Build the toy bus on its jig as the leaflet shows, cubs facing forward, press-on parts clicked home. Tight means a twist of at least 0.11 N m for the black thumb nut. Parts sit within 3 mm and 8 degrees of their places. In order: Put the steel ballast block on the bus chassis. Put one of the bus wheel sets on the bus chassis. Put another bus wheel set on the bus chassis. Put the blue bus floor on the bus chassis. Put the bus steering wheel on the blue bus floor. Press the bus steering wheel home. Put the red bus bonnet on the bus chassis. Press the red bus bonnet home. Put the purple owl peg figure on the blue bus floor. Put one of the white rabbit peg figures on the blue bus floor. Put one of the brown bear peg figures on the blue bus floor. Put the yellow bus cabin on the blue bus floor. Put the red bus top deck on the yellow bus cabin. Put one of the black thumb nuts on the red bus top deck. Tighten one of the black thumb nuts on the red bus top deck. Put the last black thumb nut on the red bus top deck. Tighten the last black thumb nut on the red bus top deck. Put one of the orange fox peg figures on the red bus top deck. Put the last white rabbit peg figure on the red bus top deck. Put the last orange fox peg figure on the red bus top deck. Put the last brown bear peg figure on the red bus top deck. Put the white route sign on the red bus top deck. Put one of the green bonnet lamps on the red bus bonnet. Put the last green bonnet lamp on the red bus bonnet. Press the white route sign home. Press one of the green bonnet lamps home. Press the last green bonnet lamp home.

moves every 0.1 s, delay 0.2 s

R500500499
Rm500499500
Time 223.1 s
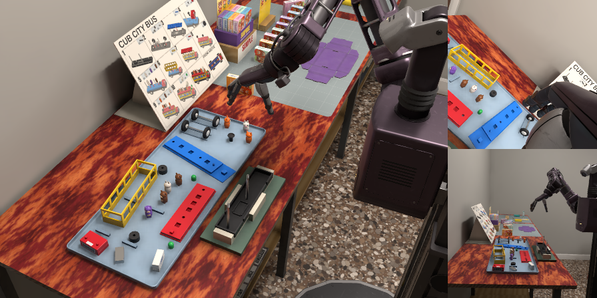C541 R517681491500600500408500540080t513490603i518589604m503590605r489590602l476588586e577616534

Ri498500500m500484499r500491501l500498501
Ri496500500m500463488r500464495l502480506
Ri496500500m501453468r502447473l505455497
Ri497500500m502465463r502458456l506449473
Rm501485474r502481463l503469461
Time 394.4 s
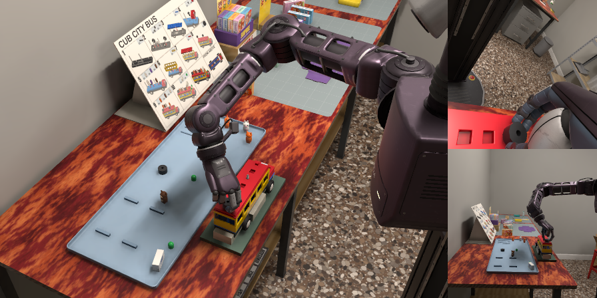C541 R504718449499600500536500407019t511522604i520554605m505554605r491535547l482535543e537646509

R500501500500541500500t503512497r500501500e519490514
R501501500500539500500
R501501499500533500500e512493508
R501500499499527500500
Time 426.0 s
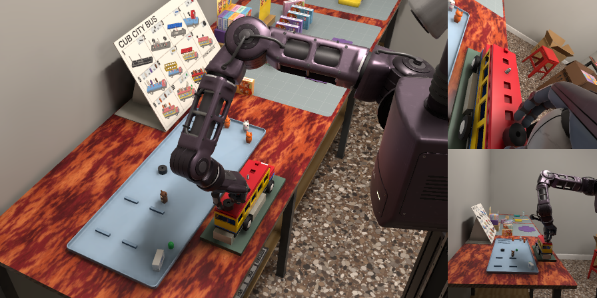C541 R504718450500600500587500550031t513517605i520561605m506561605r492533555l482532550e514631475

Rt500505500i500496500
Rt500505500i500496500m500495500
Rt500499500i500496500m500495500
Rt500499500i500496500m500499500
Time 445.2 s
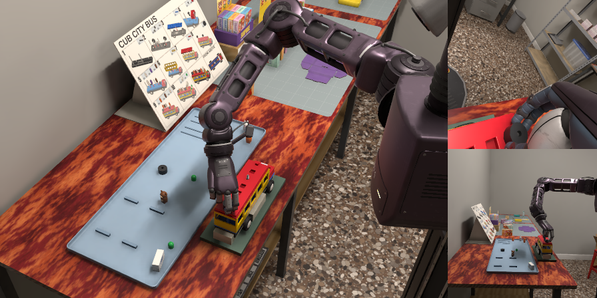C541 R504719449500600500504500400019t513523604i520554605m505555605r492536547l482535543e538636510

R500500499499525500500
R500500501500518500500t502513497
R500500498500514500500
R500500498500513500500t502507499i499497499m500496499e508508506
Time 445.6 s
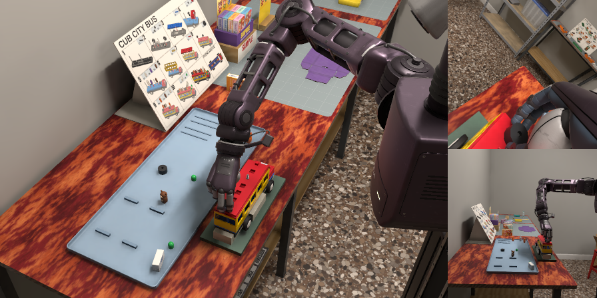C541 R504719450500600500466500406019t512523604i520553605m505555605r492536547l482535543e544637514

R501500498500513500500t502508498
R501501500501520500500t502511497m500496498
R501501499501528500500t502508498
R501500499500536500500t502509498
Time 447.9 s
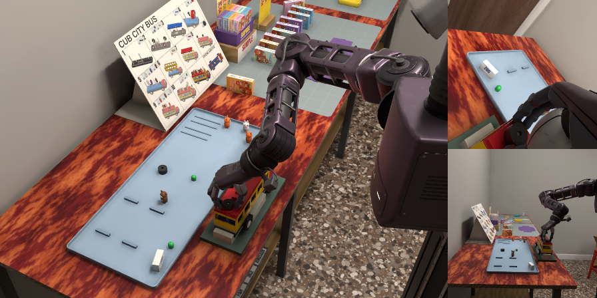C541 R504719449500600500400500508031t513517605i520561606m504561605r492536549l482535544e545661512

R500499499501479500500r500500503l500500502
R501499499501459500500r500500502l501500501
R502498500500447500500r500499502l501500501e522472519
R501499500499446500500r500500502l500500501
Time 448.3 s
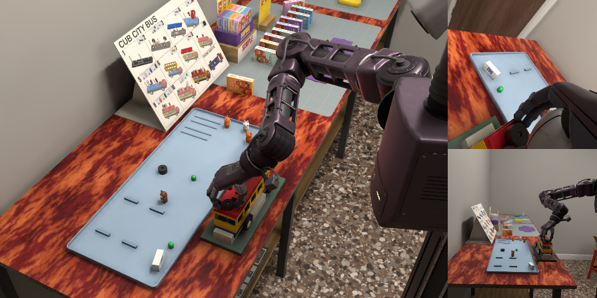C541 R504719449500600501400500491031t513517605i520562606m505561605r492534553l482533548e549657515

R500498499499453500500r500500501l500500501
R499499498499462500500r500500501l500500501
R499499498500470500500
R500499499500474500500e489483495
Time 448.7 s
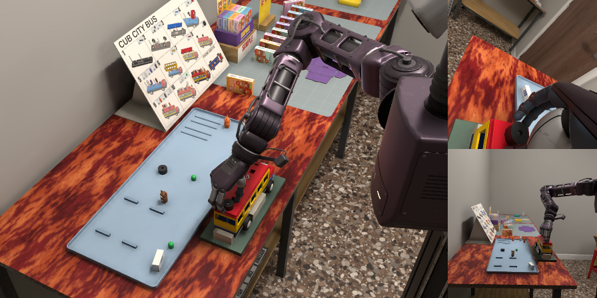C541 R504719449500600500428500431031t513517605i520562606m505561605r492534555l482533549e551647518

R500499500500476500500e492491496
R501500500500476500500
R501501499501473500500
R501500499501468500500
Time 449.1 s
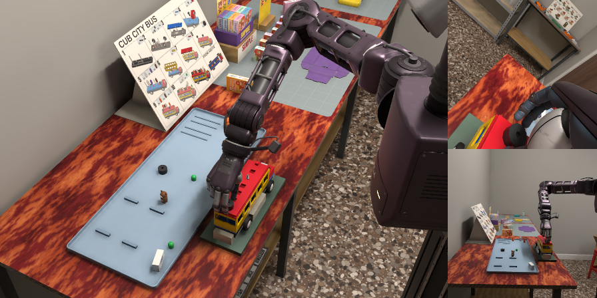C541 R504719449500600500456500410031t513517605i520562606m505561605r492534556l482533550e547642517

R501500498500459500500
R501499498499454500500
R501498498499466500500
hold
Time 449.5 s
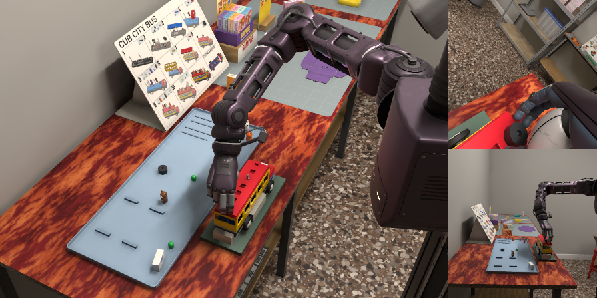C541 R504719450500600501502501400031t513517605i520562606m505561605r492534556l482533550e542646513

R501500499500497500500
hold
hold
hold
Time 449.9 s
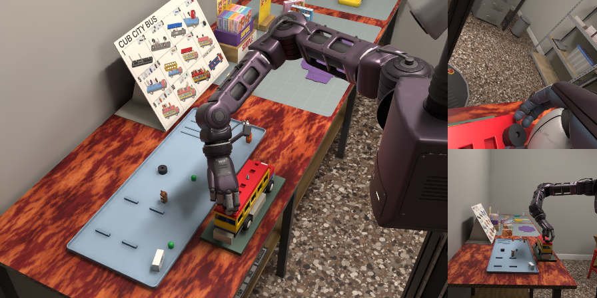C541 R504719449500600500524500403031t513517605i520562606m505561605r492534556l482533550e540647512

Rt500506500i500494500m500495500
hold
Rt500505500i500494500m500495500
Rt500500499i500494500m500495500
Ri500494500m500495500
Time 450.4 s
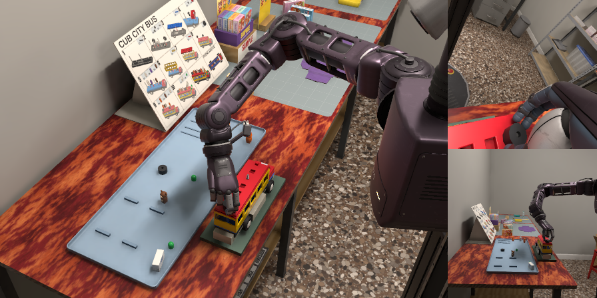C541 R504719449500600500524500403023t513521605i520556606m505557605r492534556l482533550e540647512

Rt500504499i500498499m500499499
Rt501511498i499497498m500498498r500500499l500500499
Rt502518496i499495498m500496498r500500497l500500498
R500499499500508500500t502518495i499493498m499494498l501500498
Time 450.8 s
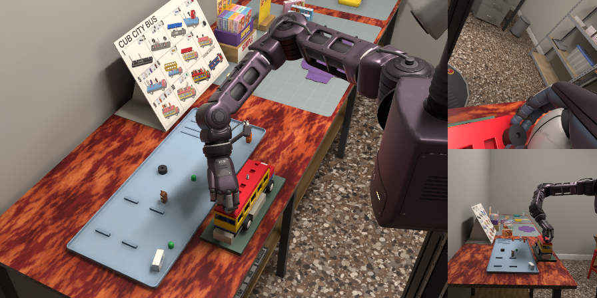C541 R504719449500600500524500403021t512520604i520553606m506554605r492534556l482533550e540647512

R500500499501523500500m499493498l501501498
R500501499501536500500i498492497r500500498l501501498
R500501499501541500500t501515496r500500498e515487511
R500500499500537500500m500493497r500500498l500500498
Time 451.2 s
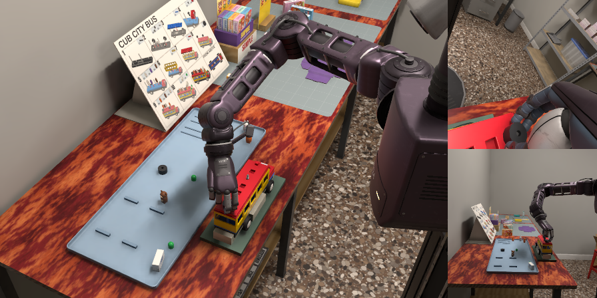C541 R504719450500600501505501400018t513523604i521554605m505555605r492534553l482534547e544646514

R500500499499529500500
R500500499499523500500i499492498r500500498l500500498
R500500499500521500500
R501501499500525500500
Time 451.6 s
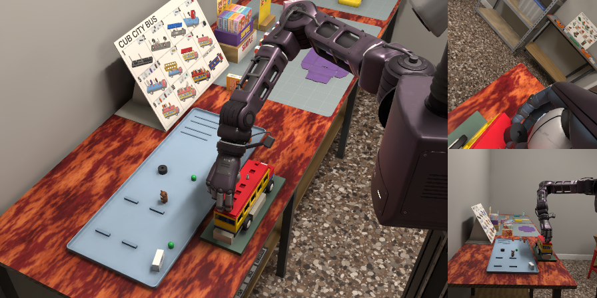C541 R504719449500600500460500408019t512523604i520554605m505554605r492534550l482534545e547642517

R501501499501532500500r500501498l500501499
R500501499501538500500
R499500500500542500500
R499500500500542501500t505515496r499501499e498522495
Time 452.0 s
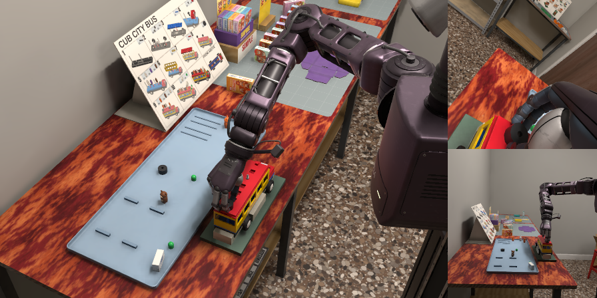C541 R504719449500600501430501429018t510523604i520553605m505555605r492534548l482535543e552650518

R499500500500542501500
R499500499500534501500
R500500499500519501500
R500500500
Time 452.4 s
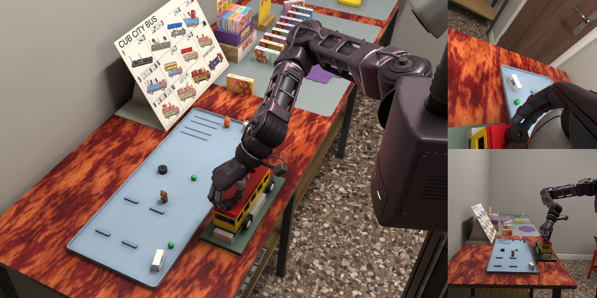C541 R504719449500600501404500470019t511523604i520553605m505555605r491535547l482535543e551656517

R500500500500501500500
hold
R500500500500502500500t506516496m500492497r500501500
R500500500500510500500
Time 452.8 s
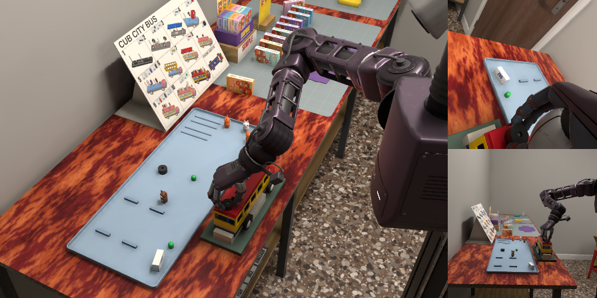C541 R504719449499600500401500487018t510523604i520553605m505555605r491535547l482535543e549659515

R500500500500517500500
R500500500501515500500
hold
Rt507516495
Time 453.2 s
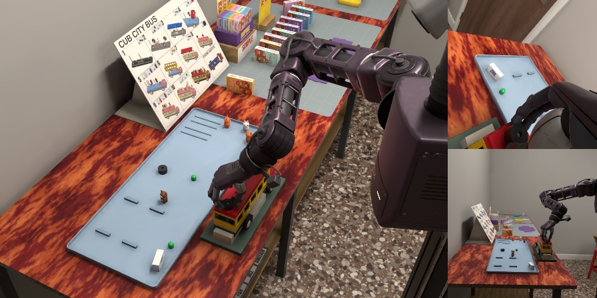C541 R504719449499600500400499503019t511523604i521553605m506555605r491536547l482535543e547661513

hold
hold
Rt503508498i499496499m499496499
R500499499t499500500i500499500m500499500
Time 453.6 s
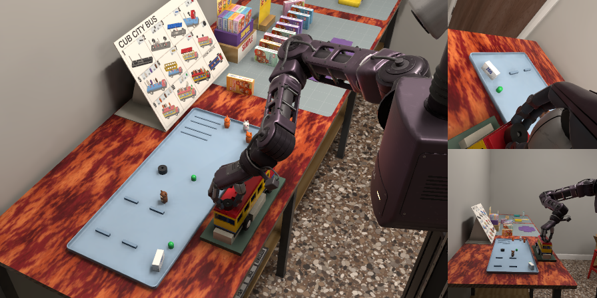C541 R504719449499600501400499504020t511522604i521554605m506556605r491536547l482535543e546662513

Rt500498500i500502500m500502500
R500497499t500496500i500504500m500504500
R500490500t501493500i500510500m500509500r500500501l500500501e498491501
R497483501t501494500i499509500m500507500r500499504l500499503
R485482508t501496500m500504500r500499503
R473487515500499499500t501499500i499502500r500499505l501498504
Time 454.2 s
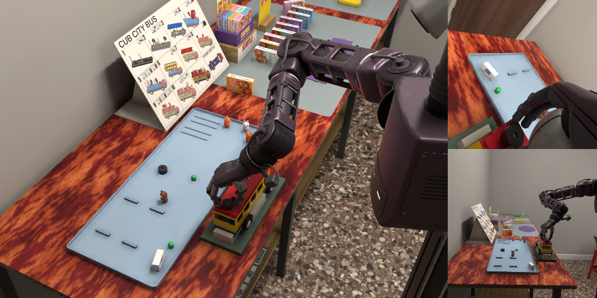C541 R503715450499600501400499504035t511515604i521562605m506563605r491536549l482535544e546659513

R465496521500498500500t501500500r500499504l500500503
R464505521r500499504
R469511518500498500500r500500502l500500501
R475513514r500500501
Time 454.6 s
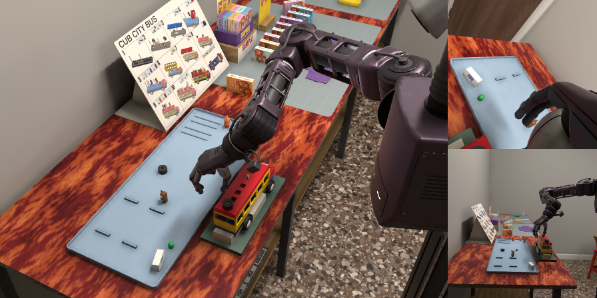C541 R491713457500600501400500502037t512514604i520564605m506564605r491534554l482534548e547655515

R486509508
R495504503l500500501
hold
hold
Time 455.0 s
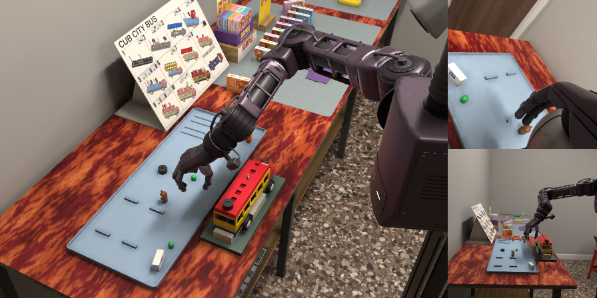C541 R484717461501600501400501501037t512514604i520564605m506564605r491534555l482533549e546655514

hold
Rl501499500 B498496500
B494485500
B488470500
B483458500
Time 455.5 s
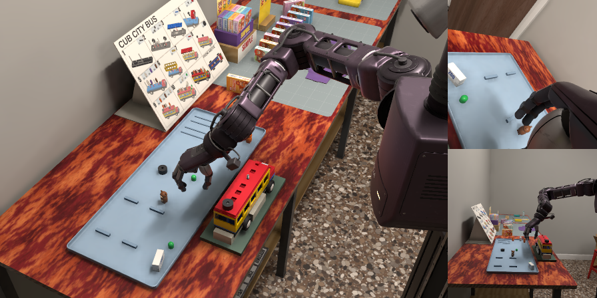C541 R484717462500600501400500501037t512514604i520564605m506564605r491534555l482533550e547655516

B481455500
B483458500
B488469500
B494485500
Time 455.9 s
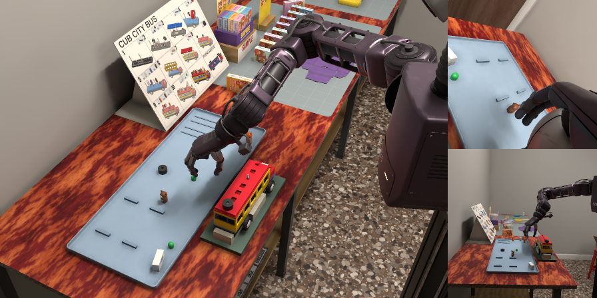C541 R493717479500600500400500501037t512514604i520564605m506564605r492534555l482533550e556655533

hold
hold
hold
hold
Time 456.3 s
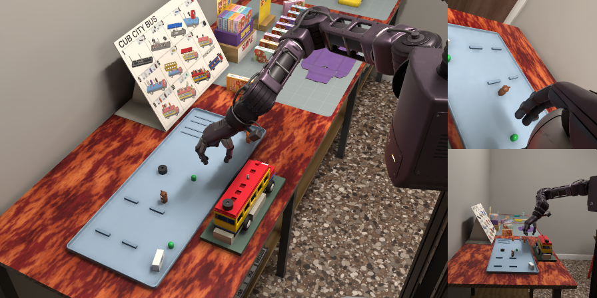C541 R496717483500600501400500501037t512514604i520564605m506564605r492534555l482533550e558656536

hold
hold
hold
hold
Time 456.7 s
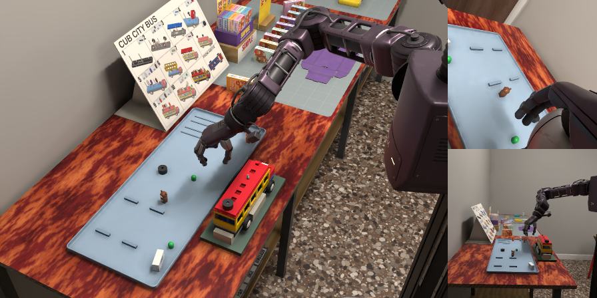C541 R496717484500600501400500501037t512514604i520564605m506564605r492534555l482533550e558656536

hold
hold
R489504507
R476508514500499500500
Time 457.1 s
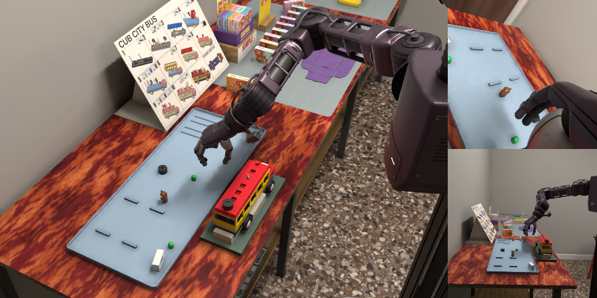C541 R496717483500600501400500501037t512514604i520564605m506564605r492534555l482533550e558656536

R465513521500498500500
R460514524500498500500
R457515526500498501500
R457515526500498501500
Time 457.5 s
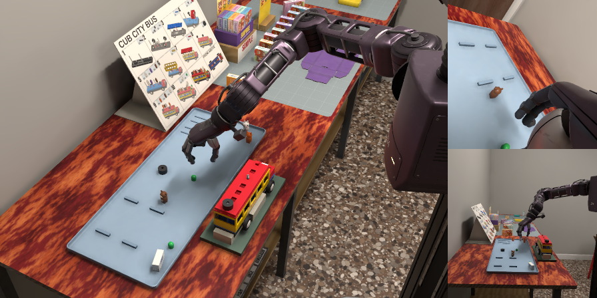C541 R484722491501600500400501499037t512514604i520564605m506564605r492534555l482533550e555656534

R458517526500498501500e479503482
R459519525500498500500
R465520521500498501500
R474520515
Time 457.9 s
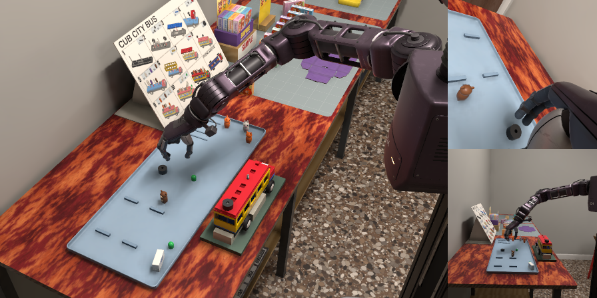C541 R467729501501600500400501496037t512514604i520564605m506564605r492534555l482533550e547658527

R487514508
R495506503
hold
hold
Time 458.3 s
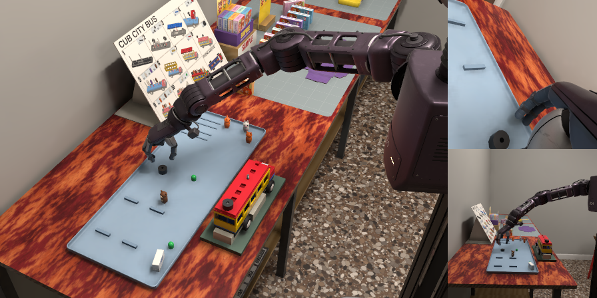C541 R460734506500600500400500495037t512514604i520564605m506564605r492534555l482533550e542662521

hold
R501512498
R501524498501499500500
R501527498
R500519499
